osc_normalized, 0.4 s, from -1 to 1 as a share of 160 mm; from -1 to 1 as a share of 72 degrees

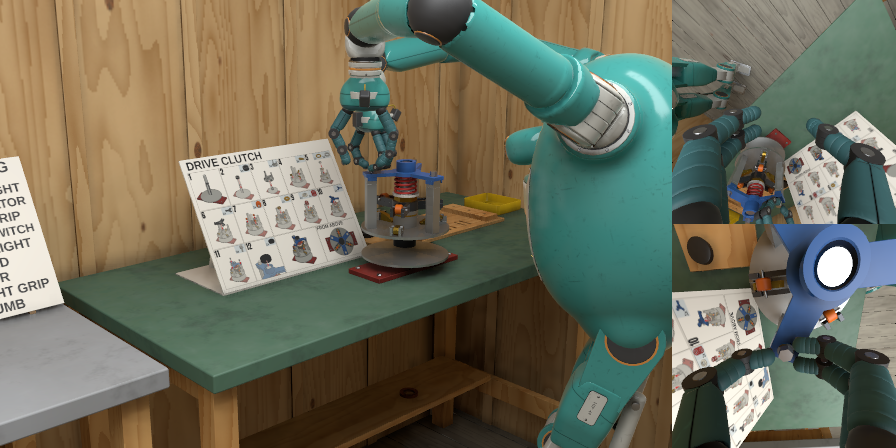R 509 -44 230, 0 -1 -100, -90 44 0, 17, tips 0 -18 129, 12 17 130, -12 17 131. L 408 239 316, 1 0 -100, 95 33 1, 50, tips 0 34 145, 12 -33 147, -12 -33 146. Base. Camera -167 1655 604, 39 -88 -26, -91 -41 -1

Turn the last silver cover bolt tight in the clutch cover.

[0.000, 0.007, -0.009, -0.002, 0.007, 0.448, 0.73, 0.000, 0.000, 0.000, 0.000, 0.000, 0.000, 0.000, 0.000, 0.000, 0.000, 0.000, 0.000, 0.000, 0.000, 0.000, 0.21, 0.000, 0.000, 0.000, 0.000, 0.000, 0.000, 0.000, 0.000, 0.000, 0.000, 0.000, 0.000]
